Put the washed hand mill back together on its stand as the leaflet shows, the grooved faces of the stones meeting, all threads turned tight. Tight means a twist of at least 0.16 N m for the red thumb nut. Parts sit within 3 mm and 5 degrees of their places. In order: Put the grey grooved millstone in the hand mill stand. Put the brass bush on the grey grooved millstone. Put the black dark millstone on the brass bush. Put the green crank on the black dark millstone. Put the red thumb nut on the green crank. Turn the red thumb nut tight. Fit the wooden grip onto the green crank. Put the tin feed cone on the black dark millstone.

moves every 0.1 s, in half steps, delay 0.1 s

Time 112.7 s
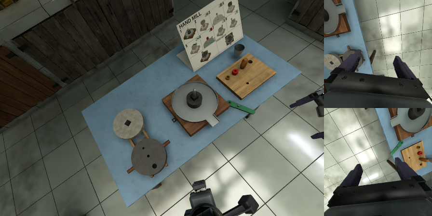C564 R587632292480598508465485592094e613587201 L507629235508599512523510403094e527586143

hold
B505500501
B518501503
B534503505
B545504507
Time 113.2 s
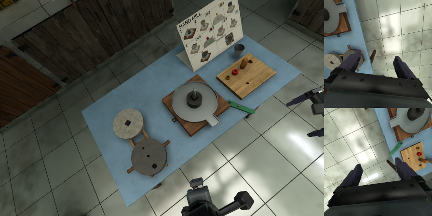C564 R579632300480598508464485592094e608587207 L500629242507599512524510403094e523586148

B549504507
B545503507
B533503505
hold
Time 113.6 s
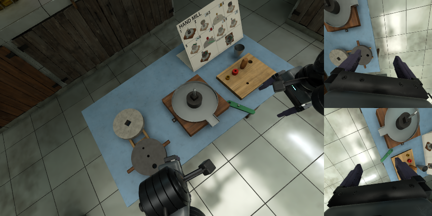C564 R565632314479598508462484591094e594587222 L486628255507599512526510404094e510586161

hold
hold
hold
hold
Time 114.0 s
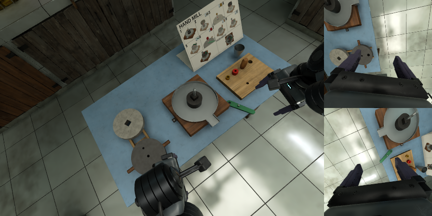C564 R566632313480598508462485591094e594587222 L488629253507599512525510404094e510586161

hold
hold
hold
R484490502506492498468 L485490506503508507468
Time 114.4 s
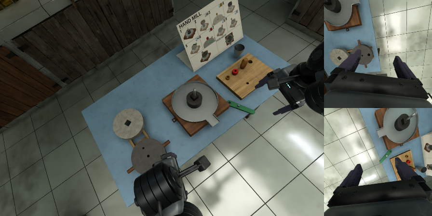C564 R566632313480598508461484591094e594587222 L487629253507599512525510404094e510586161

R464476506512480497500 L469476515506518515500
R439462509522466496500 L450462525510530526500
R424450513533454491500 L439454531514542535500
R417444514540444488500 L429448533516552545500
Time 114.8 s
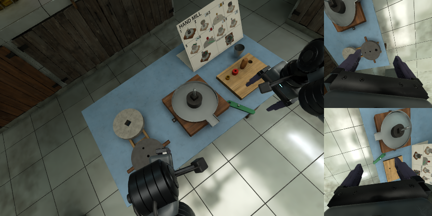C564 R554624315481596519441473576077e597587223 L478621258492598520501520402080e501585161

R413442515546436486500 L430446535516558550500
R412442516551432482500 L432446534515560552500
R413442515555430480500 L434448535512560556500
R416442516556430480500 L438448533510560556500
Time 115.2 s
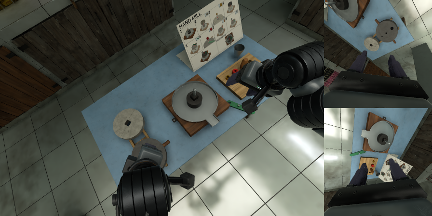C564 R535612318478587544410465525062e606587231 L463610266467586539450519415062e482582156

R418442516556432478500 L442448532507560555500
R420444515558434477500 L445450530503560557500
R419444513561434475500 L446452532500558560500
R421446512562436471500 L445450530499556561500
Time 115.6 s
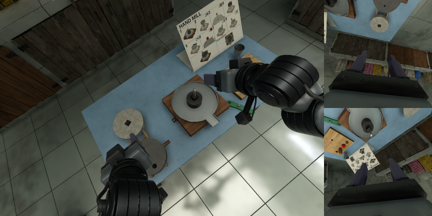C564 R517600321465568564407486465062e616581248 L450599273455567559416490447062e459571152

R423446512561438469500 L447450530499556561500
R425446511563440468500 L451452528497556562500
R424446509565440468500 L451452528495554562500
R422444510564444466500 L450450531493552563500
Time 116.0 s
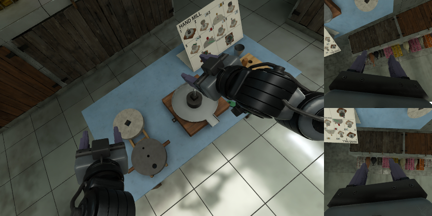C564 R501588323448546572435533431062e617569267 L439588279457548576416447485062e443554149

R421444506564444466500 L449450529492550566500
R418444505565446463500 L449450529492550566500
R418444505566448461500 L449450529490550566500e466440501
R413442505565450459500 L444446531490548566500e470438510
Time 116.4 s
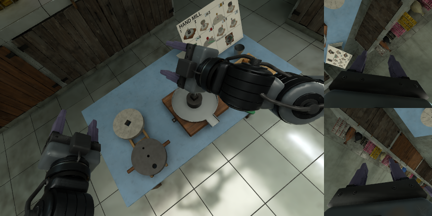C564 R483577324430530565479578441062e611558279 L428577286468534589453413516062e434542149

R413442505563450458500 L442444532490546566500
R411442503561452458500 L440444533489544565500
R410444502557458460500 L440444533490540560500
R408442502553462461500 L437442532491536553500
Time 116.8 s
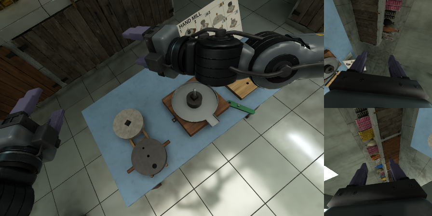C564 R463564325418527551522596484062e598545287 L415565293483529594507405530062e430530153

R411444503547466462500 L439444531493534548500
R418448505539472467500 L441448530494528539500
R426452504530478473500 L446454526496522532500
R443464503520484481500 L460464518496514523500
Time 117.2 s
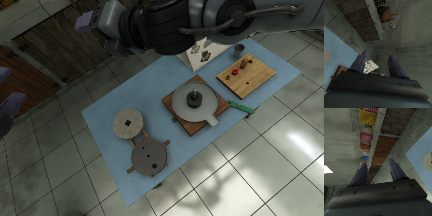C564 R445553326416534542545587520062e580530289 L402553300495529596542414528062e429520162

R461476500513490488500 L473476513499508513500
R483490500506496493500 L488488507500504504500
hold
hold
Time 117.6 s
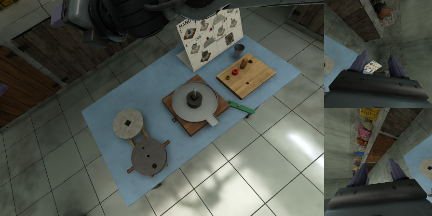C564 R440550326416536540549583528062e574525288 L398550302498530595548417527062e430518166

R500500500500500500500
L498500501
hold
hold
hold
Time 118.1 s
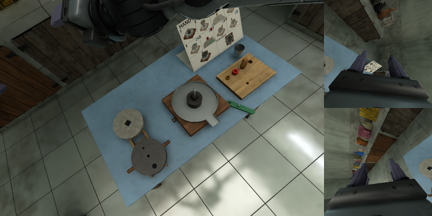C564 R440550326416536540549583528062e574525288 L398550302497530595548417527062e430518166

R500502500 L500502500
R500508500e501502502 L500508500e499504498
R500516500e501510502 L500516500e499512498
R500524500e500522500 L502524499e499522498
R500532500e500532500 L500532500e499532498
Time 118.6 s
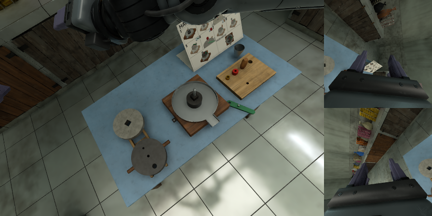C564 R439553326416536540549583528062e574528289 L398553302497530595548417527062e430520166

R500540500e500540500 L500540500e500540500
R502546499e500544500 L500546500e500544500
R500550500e499548498 L500550500e500548500
R500552500e499548498 L500554500e500548500
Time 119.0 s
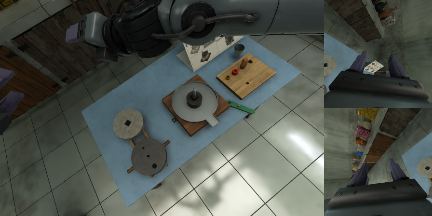C564 R440565326416536540549583528062e574537288 L398565302497530595548417527062e430530166

R500548500e500546500 L500548500e500546500
R500546500e500546500 L500544500e500546500
R500544500e500544500 L500544500e500544500
R500544500e500544500 L500544500e500544500
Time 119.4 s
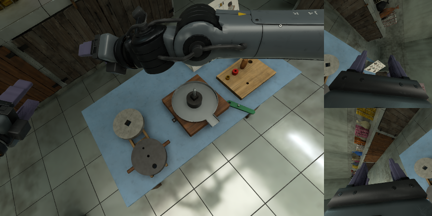C564 R440574326416536540549583528062e574547288 L398574302497530595548417527062e430540166

R500542500e500544500 L500542500e500544500
R500542500e500544500 L500544500e500544500
R500540500e500542500 L500542500e500542500
R500542500e500542500 L500542500e500542500
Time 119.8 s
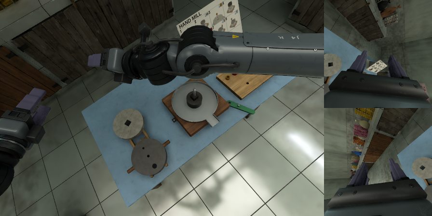C564 R440583326416536540549583528062e574557288 L398584302497530595548417527062e430550166

R500540500e500540500 L500538500e500540500
R500540500e500538500 L500538500e500540500
R500538500e500538500 L500538500e500538500
R500538500e500538500 L500538500e500538500
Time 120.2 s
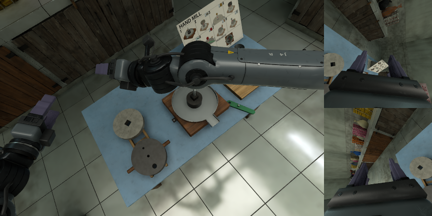C564 R440592326416536540549583528062e574566288 L398592302497530595548417527062e430559166

R500536500e500538500 L500536500e500538500
R500538500e500540500 L500540500e500538500
R500538500e500540500 L500540500e500538500
R500540500e500540500 L500538500e500540500
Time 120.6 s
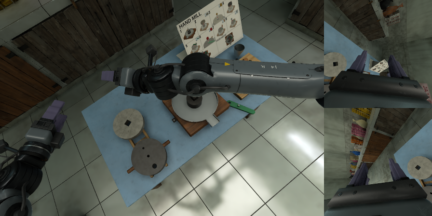C564 R440600326416536540549583528062e574574288 L398601302497530595548417527062e430567166

R500540500e500538500 L500538500e500540500
R500538500e500536500 L500538500e499538498
R500538500e500538500 L500538500e500538500
R500538500e500540500 L500538500e500538500
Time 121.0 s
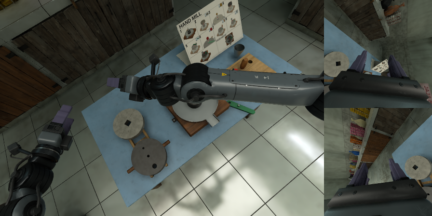C564 R440609326416536540549583528062e574583288 L398609302497530595548417527062e430576166

R500540500e500540500 L500540500e500540500
R500540500e500540500 L500540500e500540500
R500540500e500540500 L500540500e500540500
R500538500e500538500 L500538500e500538500
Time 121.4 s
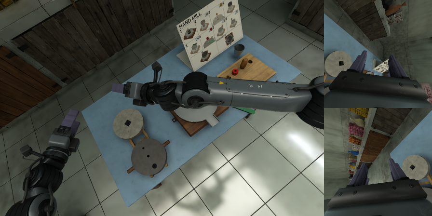C564 R440618326416536540549583528062e574592288 L398618302497530595548417527062e430584166

R500532500e500536500 L500534500e499536498
R500524500e501532502 L500526500e499532498
R500518500e501522502 L500516500e499522498
R500510500e500510500 L500508500e499510496
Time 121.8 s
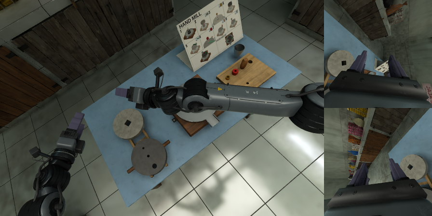C564 R440623326416536540549583528062e574598289 L398624302497530595548417527062e430591166

hold
hold
hold
R500504500 L500504500
R500510500e500510500 L500510500e500508500
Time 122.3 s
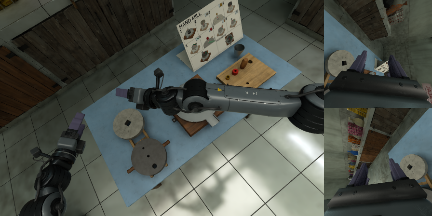C564 R440624326416536540549583528062e574599289 L398624302497530595548417527062e430591166

R500518500e500518500 L500518500e500518500
R500526500e500526500 L500526500e500526500
R500532500e500532500 L500532500e500534500
R500540500e500540500 L500540500e500540500
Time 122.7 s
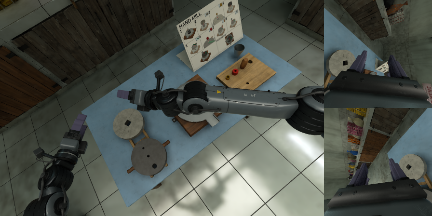C564 R440628326416536540549583528062e574604289 L398629302497530595548417527062e430597166

R500546500e500544500 L500548500e500544500
R500554500e499548498 L500554500e501548502
R500554500e499548498 L500554500e503550501
R500546500e500544500 L500546500e500544500
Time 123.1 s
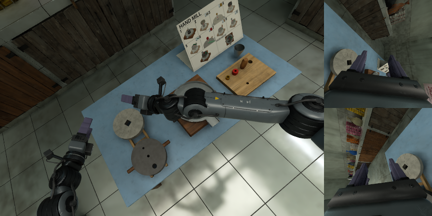C564 R440639326416536540549583528062e574614288 L398640302497530595548417527062e430607166

R500540500e500542500 L500540500e499542498
R500540500e500542500 L500538500e499542498
R500542500e500542500 L500542500e500542500
R500544500e500542500 L500544500e500542500
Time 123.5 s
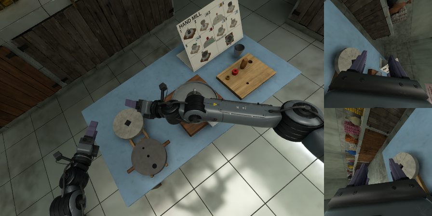C564 R440649326416536540549583528062e574624288 L398649302497530595548417527062e430616166

R500544500e500544500 L500544500e500544500
R500540500e500544500 L500540500e500542500
R499542498e500542500 L500542500e500542500
R499540498e500540500 L500540500e500542500
